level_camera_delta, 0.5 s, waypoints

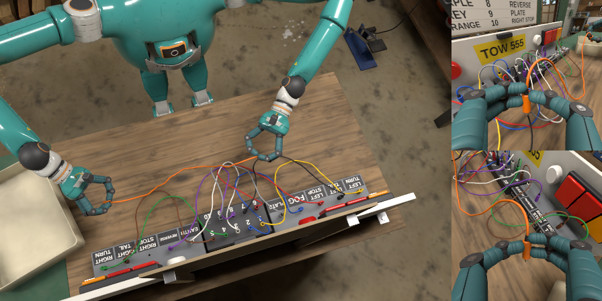R -313 975 202, 63 68 -37, -25 -27 -93, 5, tips 0 -11 128, 12 10 130, -12 11 130. L 105 965 336, -44 35 -83, -87 8 49, 3, tips 0 11 128, 12 -8 130, -12 -11 131. Base. Camera 1110, 1 94 35, 100 -1 0

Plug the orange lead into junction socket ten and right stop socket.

R543483437486528464495t500518488i500484491m500483491 L437478411475463525497t500482488i500515490m500518489 B500500500
